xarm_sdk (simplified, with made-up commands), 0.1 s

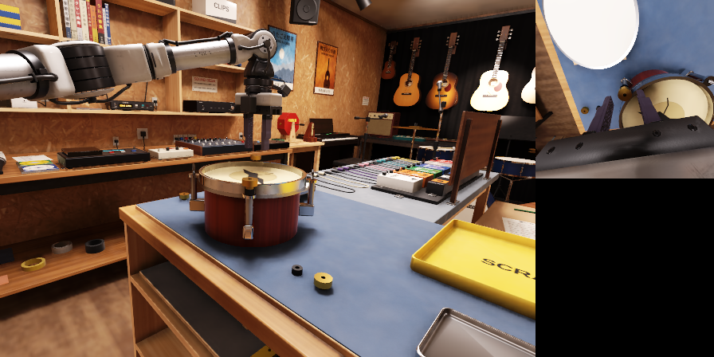R 886 92 175, 1 -1 -100, 13 -99 1, 42. Base. Camera 402 -427 263, 69 68 -24, 71 -70 5
arm.set_servo_cartesian([886.4, 92.0, 174.7, 179.6, -0.4, 7.3])
arm.set_gripper_position(321)
base.move(0.0, 0.0, 0.0)

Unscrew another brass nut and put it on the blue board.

arm.set_servo_cartesian([885.4, 92.1, 164.6, 179.6, -0.4, 8.8])
base.move(0.1, 0.0, 0.0)
